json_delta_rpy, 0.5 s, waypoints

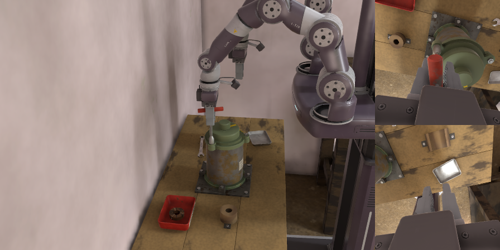R 347 -263 1072, 0 0 -100, -13 -99 0, 18. L 447 91 1047, 0 0 -100, -4 -100 0, 24. Base. Camera 355 1351 1728, 12 -87 -48, -99 -11 -5

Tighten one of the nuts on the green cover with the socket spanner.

{"right": {"position": {"x": -0.2, "y": 0.0, "z": 0.1}}, "left": {"position": {"x": -0.8, "y": 1.1, "z": -0.9}, "rotation": {"roll": 0.0, "pitch": 0.1, "yaw": -30.2}, "grip": 0.00}, "base": {"forward": 0.1, "left": -0.1, "turn_left": 0.0}}
